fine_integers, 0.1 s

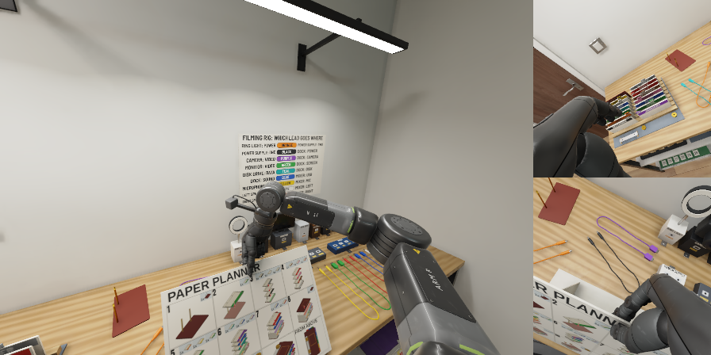R 447 -272 251, -41 34 -85, 86 -15 -48, 0, tips 15 38 125, 24 51 126, 7 52 124, -10 40 59, -21 40 53. L 272 341 477, 0 0 -100, -100 0 0, 96, tips 15 12 123, 21 -106 124, 4 -106 125, -13 -107 122, -28 -104 102. Base. Head -37 13. Camera 82 -55 628, 78 -58 -25, -60 -80 2
44674,-27203,25131,-20400,-15943,1678,0,1494,3805,12468,2369,5055,12567,674,5160,12375,-955,3970,5862,-2117,3975,5346,27175,34108,47659,-22194,22214,27,9600,1503,1197,12309,2111,-10565,12424,400,-10618,12530,-1256,-10691,12154,-2816,-10436,10223,0,0,0,-6383,2246

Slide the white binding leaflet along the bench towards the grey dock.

44672,-27330,25184,-20385,-15968,1673,0,1722,5694,11744,2115,4344,12228,598,4812,12224,-962,4076,5680,-2094,4018,5289,27165,34083,47668,-22196,22218,26,9600,1503,1197,12309,2111,-10565,12424,400,-10618,12530,-1256,-10691,12154,-2816,-10435,10223,1,2,2,-6380,2246
